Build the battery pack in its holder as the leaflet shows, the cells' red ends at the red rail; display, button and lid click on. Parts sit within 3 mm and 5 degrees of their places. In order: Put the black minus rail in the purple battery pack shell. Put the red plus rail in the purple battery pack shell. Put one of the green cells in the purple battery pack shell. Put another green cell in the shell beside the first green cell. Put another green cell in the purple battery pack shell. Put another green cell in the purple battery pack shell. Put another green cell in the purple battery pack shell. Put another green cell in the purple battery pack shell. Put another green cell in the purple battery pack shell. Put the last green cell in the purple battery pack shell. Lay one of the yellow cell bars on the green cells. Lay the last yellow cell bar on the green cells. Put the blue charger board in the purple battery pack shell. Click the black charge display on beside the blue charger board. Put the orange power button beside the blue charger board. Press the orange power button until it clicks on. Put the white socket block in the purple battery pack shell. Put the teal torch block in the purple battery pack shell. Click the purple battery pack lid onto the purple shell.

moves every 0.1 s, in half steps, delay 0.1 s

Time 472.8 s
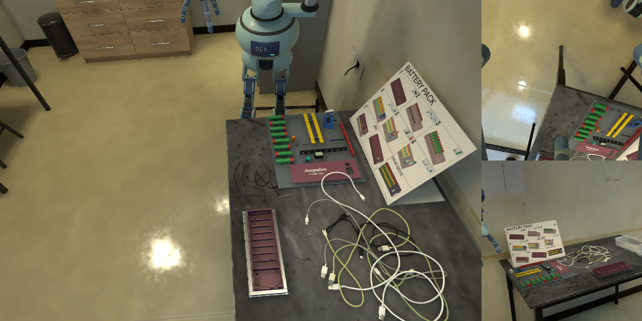C550 R451636539500600500599500489142t500418647i571541647m429541647e505539598

hold
B500499500
B502497502
B504495504
B505492505
B507489506
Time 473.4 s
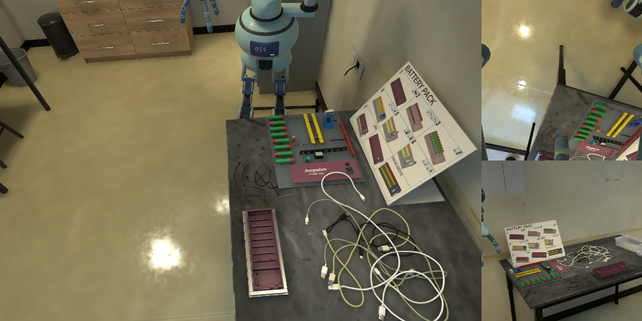C550 R451635538500600500599500489142t500418647i571541647m429541647e504539597

B509486508
B510483510
B512481512
B513479513
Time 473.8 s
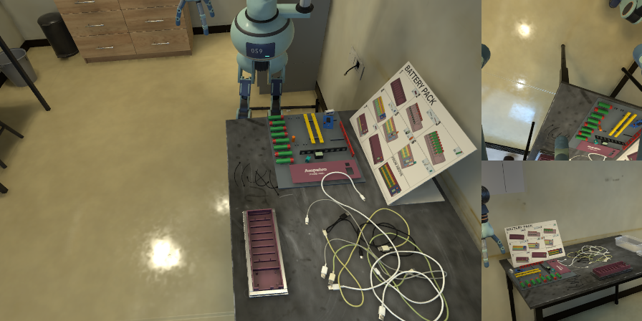C550 R446636533500600500600500492142t500418647i571541647m429541647e498539594

B515477514
B516475516
B518473517
B519471518
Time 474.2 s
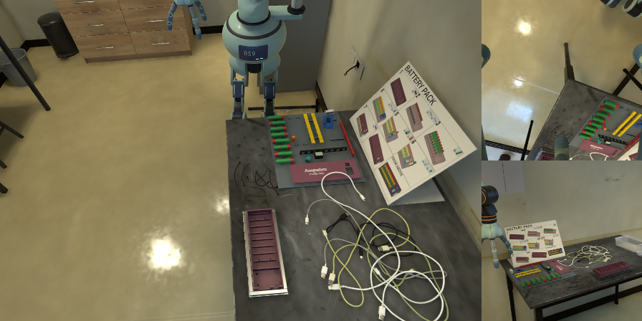C550 R439636524500600500600500497142t500418647i571541647m429541647e486539586

B520469519
B521467520
B522466521
B523464522
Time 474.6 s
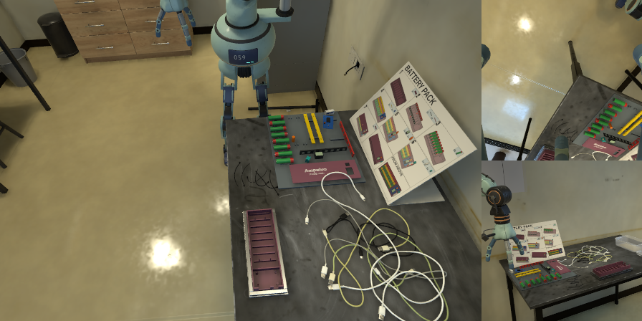C550 R431636514500600500600500502142t500418647i571541647m429541647e476539579

B524463523
B525462523
B525462523
B525461524
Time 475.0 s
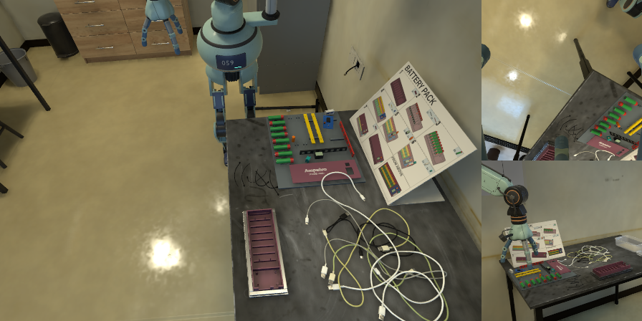C550 R420636498500600500600500509142t500418647i571541647m429541647e459539565

B525460524
B525461524
B526461524
B526460525
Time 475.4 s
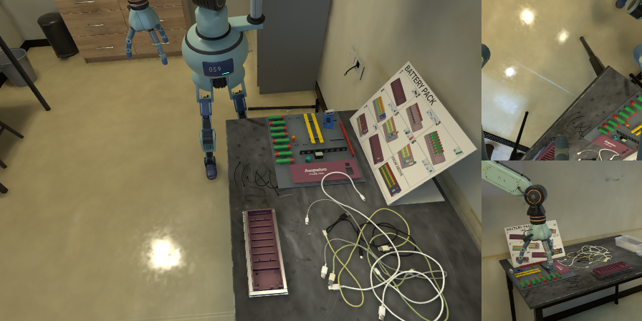C550 R411636484500600500599500516142t500418647i571541647m429541647e448539555

B525462524
B525462524
B524462523
B524463522
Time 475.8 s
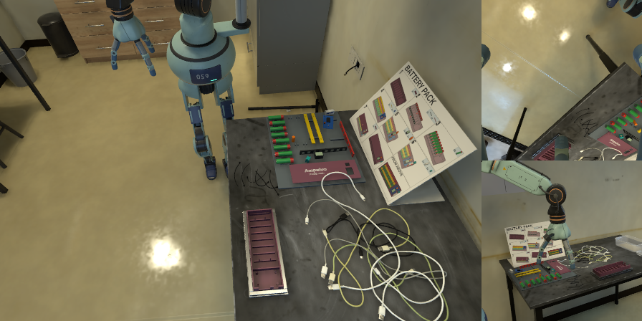C550 R403636467500600500597500523142t500418647i571541647m429541647e434539541

B523465521
B522466521
B521467521
B520468520
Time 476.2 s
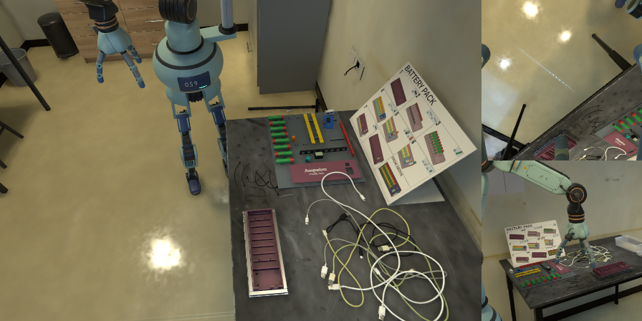C550 R397636451500600500596500529142t500418647i571541647m429541647e423539527

B519470518
B518473516
B516475515
B515477514
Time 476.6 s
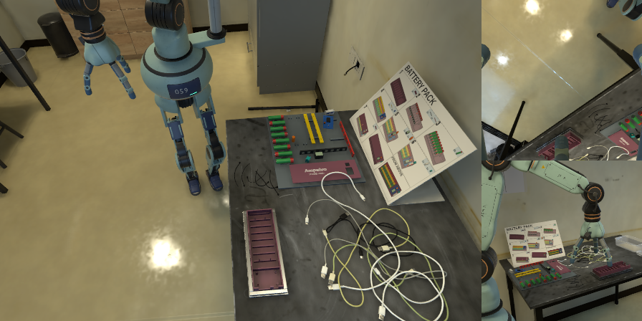C550 R392636438500600500594500535142t500418647i571541647m429541647e414539515

B514479514
B512481512
B510483510
B509486508
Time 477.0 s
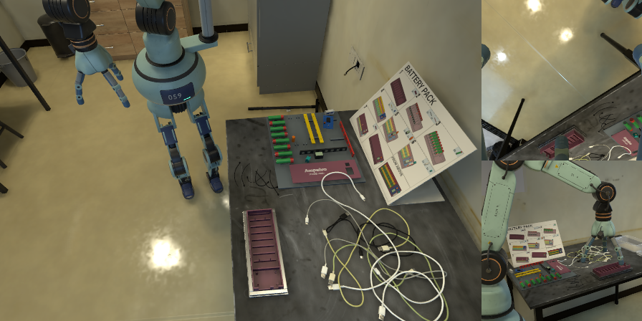C550 R390636428500600500592500538142t500418647i571541647m429541647e408539506

B507489507
B505492505
B504494504
hold
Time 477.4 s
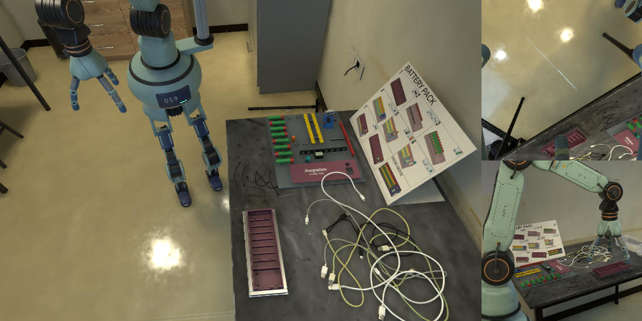C550 R389636423500600500592500540142t500418647i571541647m429541647e405539501

B501498502
B503497506
B507493514
B511489522
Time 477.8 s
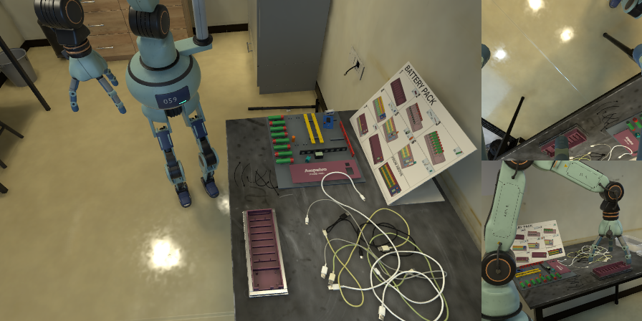C550 R389635422500600500591500541142t500418647i571541647m429541647e405539500

B514485529
B518482535
B521480542
B524477548
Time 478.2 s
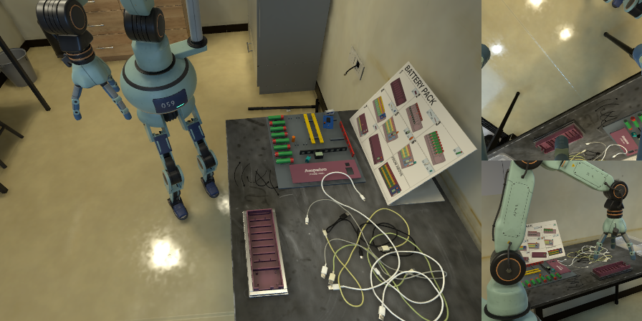C550 R395635411500600500587500550142t500418647i571541647m429541647e403539489

B527474555
B530472559
B533470563
B535468568
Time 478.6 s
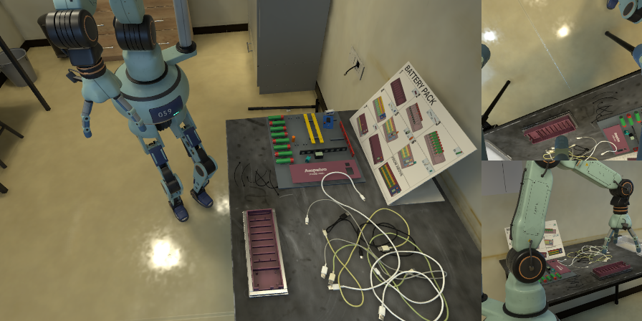C550 R407636397500600500579500562142t500418647i571541647m429541647e403539477

B537467572
B538466574
B539465576
B539465576
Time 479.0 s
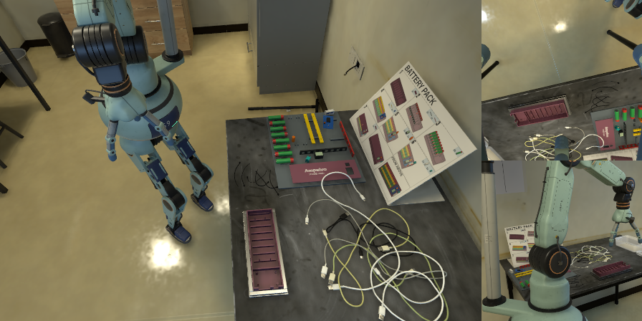C550 R427635380500600500563500577142t500418647i571541647m429541647e407539457

B540464577
B540463579
B540464578
B539465576
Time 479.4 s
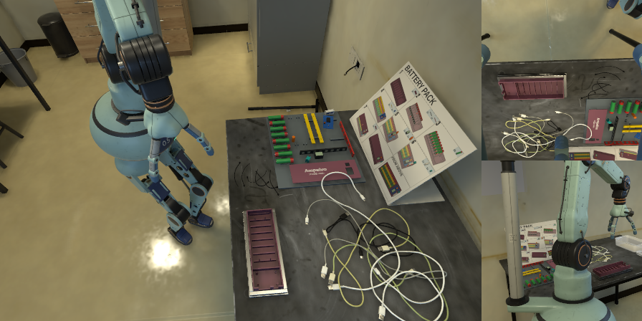C550 R453635367500600500544500590142t500418647i571541647m429541647e416539437

B538465575
B536467570
B534469566
B532471562
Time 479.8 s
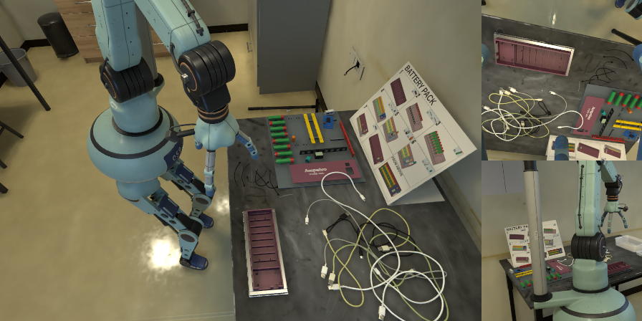C550 R480636359500600500523500597142t500418647i571541647m429541647e428539420

B529473557
B526475553
B522478546
B520481540
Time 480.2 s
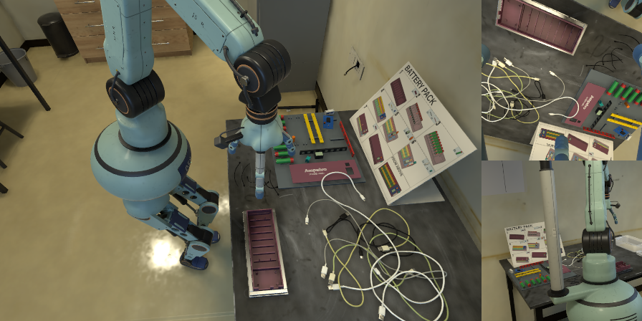C550 R505636359500600500504500600142t500418647i571541647m429541647e443539407

B517484533
B513487527
B509490520
B506494513
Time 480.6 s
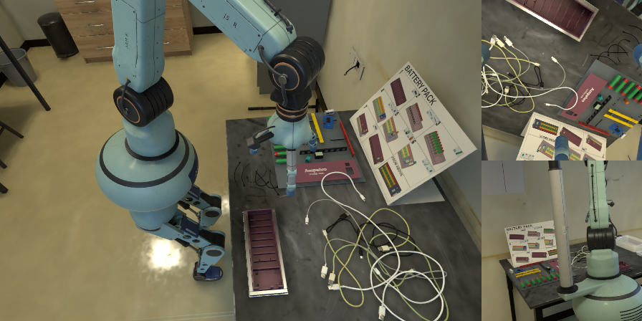C550 R516636360500600500495500600142t500418647i571541647m429541647e448539404

hold
hold
hold
hold
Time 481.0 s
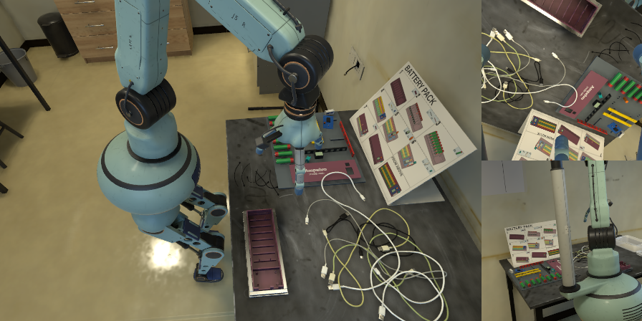C550 R518636361500600500493500600142t500418647i571541647m429541647e450539403

hold
hold
hold
hold
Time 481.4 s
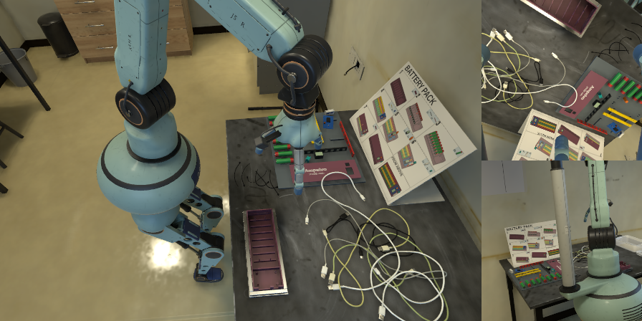C550 R518636361500600500493500600142t500418647i571541647m429541647e450539403

R500506500
R497518499e500518500
R497534499e499538503
R496546501e499550503
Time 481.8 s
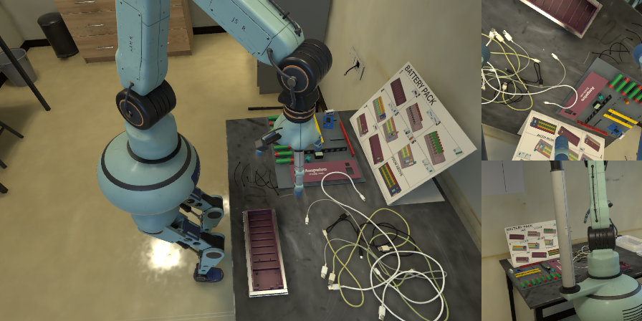C550 R518639361500600500493500600142t500418647i571541647m429541647e450540402

R498546501500500500500e501548502
R503546501e503546501
R504542499e501544502
R502540499e499542503
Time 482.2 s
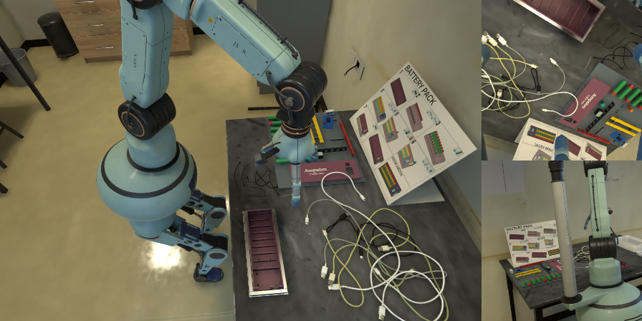C550 R518650361500600500493500600142t500418647i571541647m429541647e451553403

R500538500e499540503
R500536500e499538503
R502530499e498538504
R502516499e495526503
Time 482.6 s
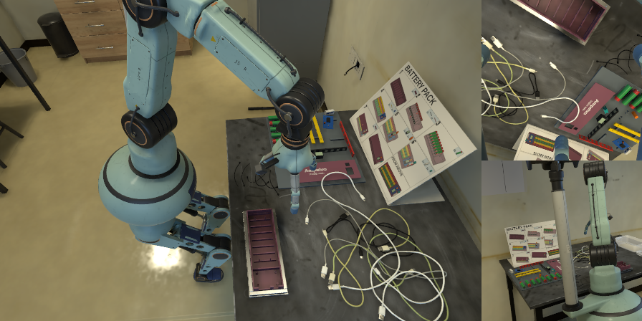C550 R518657361500600500493500600142t500418647i571541647m429541647e451559403

hold
hold
R500502500500500500500
hold
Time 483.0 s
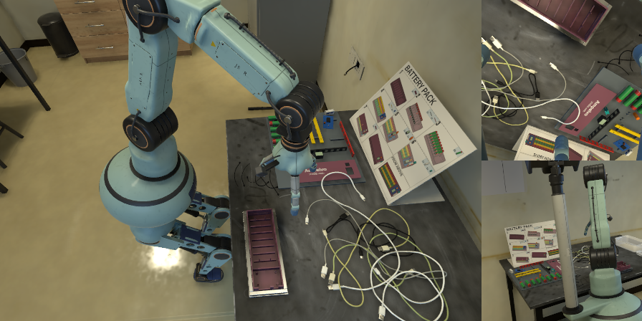C550 R518658361500600500493500600142t500418647i571541647m429541647e450563403

Rt500503500i497498500m503498500
R503500505t500512500i490494500m510494500
R505500511i490494500m510494500
R508500519t500510499i491495499m509495499
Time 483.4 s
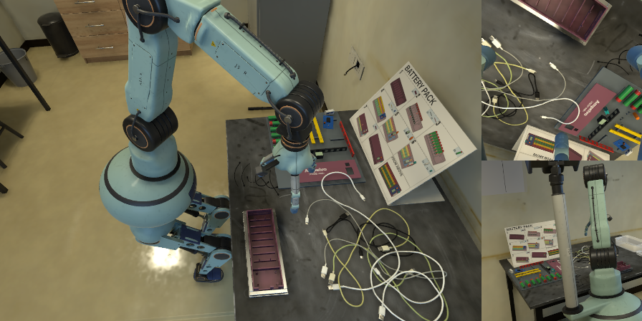C550 R519658361500600500493500600131t500426647i564536647m436537647e450563403

R513502527t500506500i491495500m509495500
R517502537t500505500i490495500m510495500
R519500543t500505500i490494500m510494500
R520500544t500507500i490494500m510494500
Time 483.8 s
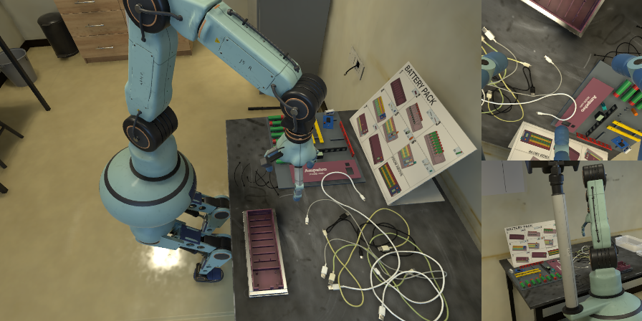C550 R522658368500600500493500600107t500435647i552530647m448530647e450562405

R520500544t500508500i490494500m510494500
R520500544t500508500i490494500m510494500
R520500544t500508500i490494500m510494500
R520502544t500509500i490494500m510494500
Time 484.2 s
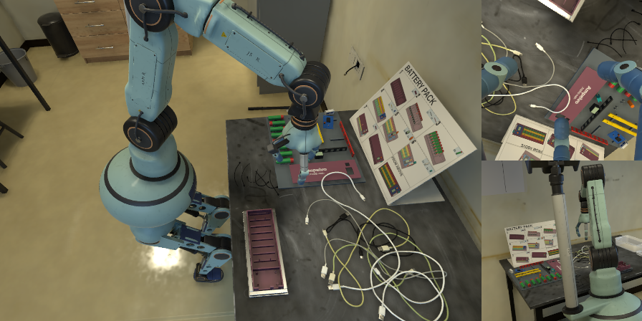C550 R526658378500600500493500600082t500445647i540523647m460523647e451562406

R520502544t500509500i489494500m511494500
R521500546t500511500i489494500m511494500
R521500546t500512500i489494500m511494500
R521500546t500512500i495497500m505497500
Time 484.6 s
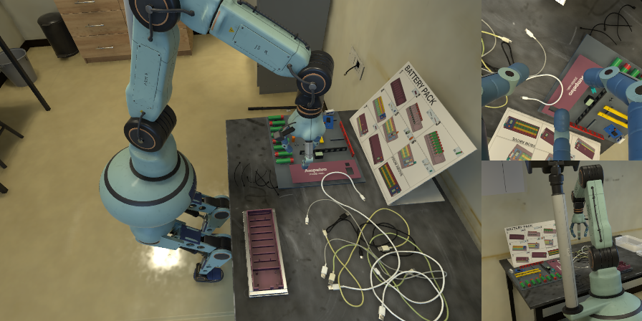C550 R530658388500600500493500600054t500458647i527516647m473516647e452563407

R520500544t500512500i496497500m504497500
R520500544t500509500i499499500m501499500
R520500544t500506498i490494496m510494496
R520502544t500503500i499500500m501500500
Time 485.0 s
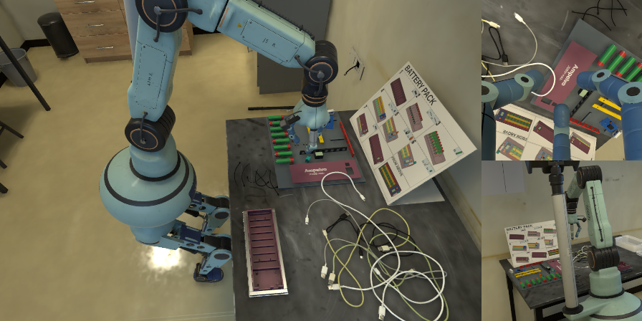C550 R534658397500600500493500600037t500472647i522512647m478512647e454564408

R520504544t500507498i492496497m508496497
R521516546t500500501i503502502m497502502
R521532546502498499500t500501501i503502501m497502501
R520552544
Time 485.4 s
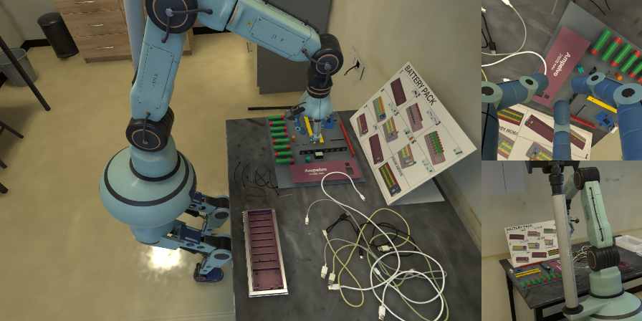C550 R539661407500600500493500600028t500475646i518510646m482510646e458565410

R520566544
R520574544
R521578546
R521578546
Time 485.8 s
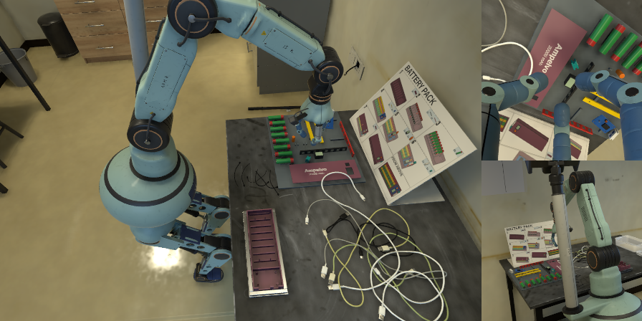C550 R544677418500600500492500600032t500476647i521512647m479512647e469571413

R520578544
R520578544
R520578544
R518574541
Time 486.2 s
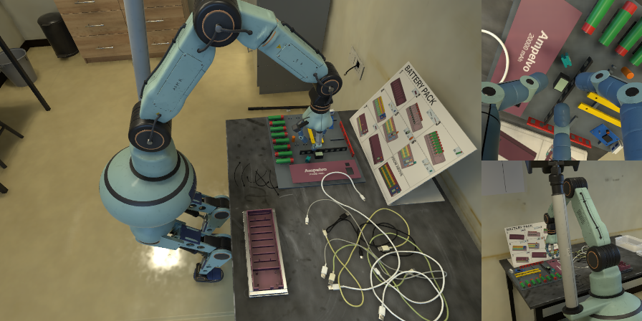C550 R548692427500600500492500600032t500476647i521512647m479512647e477577416

R515566533
R511550524
R505532516
R503516508
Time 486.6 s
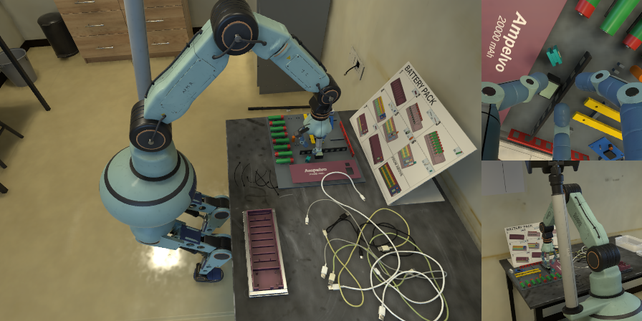C550 R551705434500600500492500600032t500476647i521512647m479512647e486585420

hold
R500500500
hold
Rt500504500i497498500m503498500
R498504508499500498500t500506500i496497500m504497500
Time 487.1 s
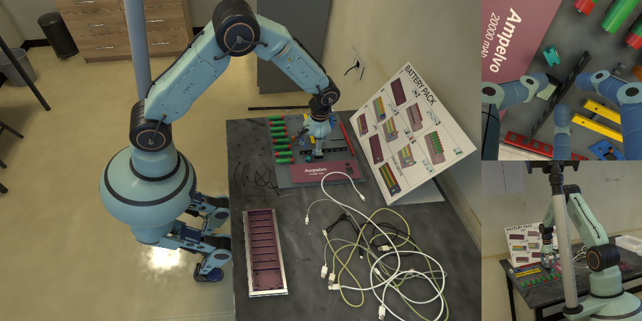C550 R551706434500600501492499600031t500477647i520512647m480512647e487586420

R494510521t500506500i496497500m504497500
R494520523t500506500i496497500m504497500
R495526515t500506500i496498500m504498500
R497528507t500506500i495498500m505498500
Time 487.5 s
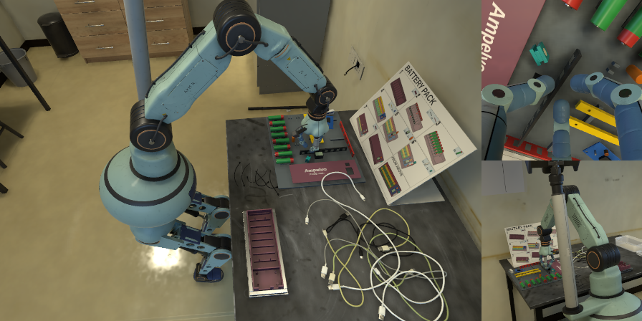C550 R550709438501600500492500600019t500484647i516509647m484509647e488587422

R499522503t500506500i495498500m505498500
R498514501t500506500i495497500m505497500
Rt500502500i495497500m505497500
Rt500500499i500499499m505496499
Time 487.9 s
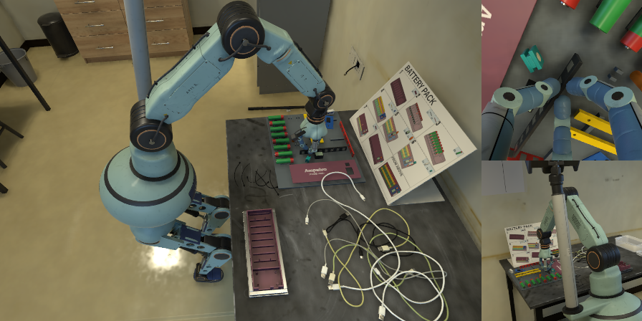C550 R550713438501600500492500600008t500490648i511507647m489507647e490589423

Rm506496499
Ri501500499m506496499
Rt500504498i497498499m503497498
Rt500508496i492495496m507495494
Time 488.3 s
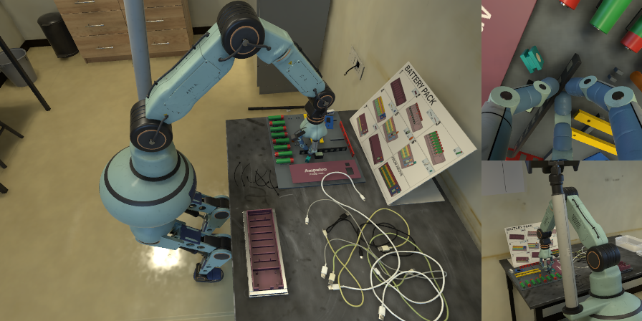C550 R549713438501600500492500600006t500488647i511507646m493506648e490589423

Rt500512494i488492493m511492491
Rt500513494i488492493m512491491
Ri490493494m510491493
hold
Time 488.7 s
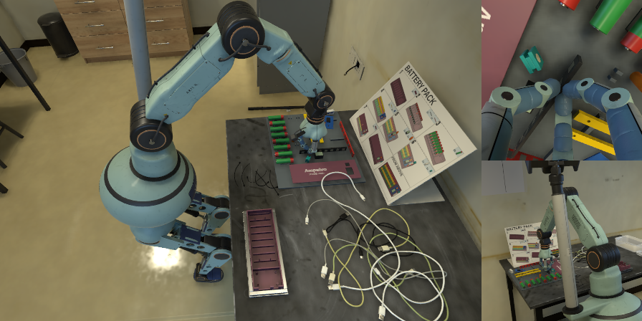C550 R549713438501600500492500600002t500490647i507506645m495505646e490589423

R500490500i491492494
R500476500
R496452493500504500500
R489432483500510500500
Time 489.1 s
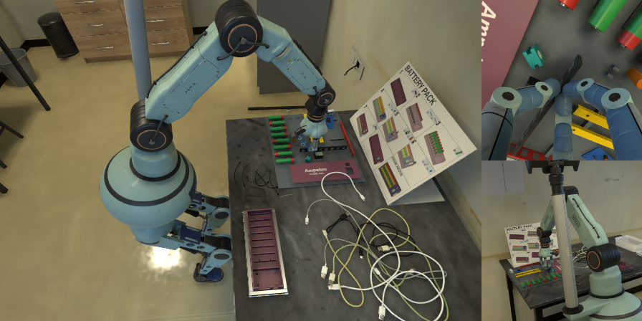C550 R549710438501600500492500600002t500490647i507506645m495505646e489588423

R474434460500522500500m510490493
R456448438501536502500
R441470414501550502500i489492493m511491492
R429490400498560501500
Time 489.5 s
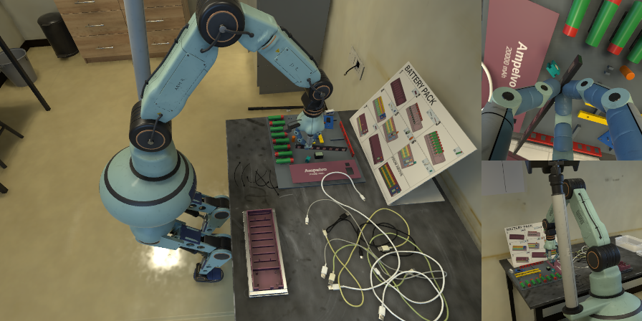C550 R542697428501600501513499599002t500490647i507505645m495505646e479578418

R423498390498564501500
R424498392498564501500
R422500389499566503500
R422500389501566502500
